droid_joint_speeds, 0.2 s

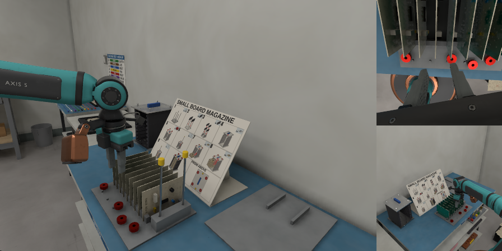R joints 28 -19 118 1 81 146, 417 -188 132, 1 1 -100, 10 -99 -1, 37. Base. Camera 120 -718 463, 72 61 -32, 66 -75 4

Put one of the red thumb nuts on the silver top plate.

[0.19, 0.05, 0.31, -0.03, -0.33, 0.40, 0.67, 0.000, 0.000, 0.00]
